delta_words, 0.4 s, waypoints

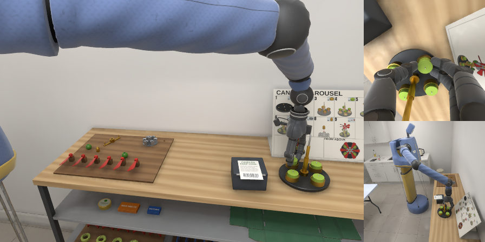R 412 582 883, 1 100 0, 61 -1 79, 28, tips 0 -26 177, 15 24 178, -15 24 178. Base. Camera 638, -2 41 91, 100 5 0

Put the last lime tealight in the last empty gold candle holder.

R down 1 tipaway 0 open 10t500495499i500505500m500505500 B500500500
